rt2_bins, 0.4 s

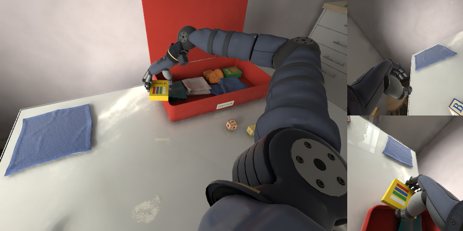R 538 -405 145, 0 1 -100, 71 70 1, 70, tips 15 5 125, 21 89 125, 4 90 125, -13 90 122, -28 86 109. L 472 251 134, 41 -26 -87, -87 18 -46, 30, tips 15 -25 124, 21 -69 125, 4 -70 125, -13 -69 122, -28 -72 109. Base. Head -45 46. Camera 107 -57 555, 49 -49 -72, -71 -71 0

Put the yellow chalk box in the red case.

0 106 88 129 127 128 156 109 128 128 128 128 128 128 128 128 128 128 128 128 128 128 128 128 128 128 128 128 128 175 128 128 128 128 128 128 128 128 128 128 128 128 128 128 128 128 128 128 128 128
